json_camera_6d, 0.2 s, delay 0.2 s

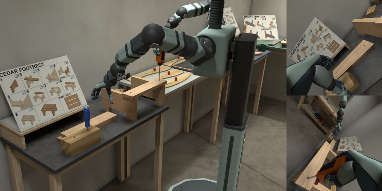R 109 -252 1896, -3 93 38, -76 22 -61, 36, tips 10 15 104, 18 63 105, 3 64 105, -11 64 102. L -194 21 1551, -3 92 38, 83 23 -50, 81, tips 12 11 103, 18 -89 104, 3 -89 105, -11 -90 102. Base. Camera 832, 2 -92 -38
{"right": {"position": [0.109, -0.252, 1.896], "rotation": [0.653, 0.303, -0.694, -0.757, 0.223, -0.615], "gripper": 0.036, "thumb": [0.010, 0.015, 0.104], "index": [0.018, 0.063, 0.105], "middle": [0.003, 0.064, 0.105], "ring": [-0.011, 0.064, 0.102]}, "left": {"position": [-0.194, 0.021, 1.551], "rotation": [0.552, -0.303, 0.777, 0.834, 0.230, -0.502], "gripper": 0.081, "thumb": [0.012, 0.011, 0.103], "index": [0.018, -0.089, 0.104], "middle": [0.003, -0.089, 0.105], "ring": [-0.011, -0.090, 0.102]}, "base": [0.000, 0.000, 0.000]}

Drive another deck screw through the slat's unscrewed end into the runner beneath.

{"right": {"position": [0.110, -0.246, 1.900], "rotation": [0.652, 0.301, -0.696, -0.758, 0.226, -0.612], "gripper": 0.021, "thumb": [0.013, 0.051, 0.091], "index": [0.017, 0.042, 0.100], "middle": [0.004, 0.053, 0.102], "ring": [-0.011, 0.058, 0.101]}, "left": {"position": [-0.194, 0.021, 1.551], "rotation": [0.552, -0.303, 0.777, 0.834, 0.230, -0.502], "gripper": 0.081, "thumb": [0.012, 0.011, 0.103], "index": [0.018, -0.089, 0.104], "middle": [0.003, -0.090, 0.105], "ring": [-0.011, -0.090, 0.102]}, "base": [0.000, 0.000, 0.000]}
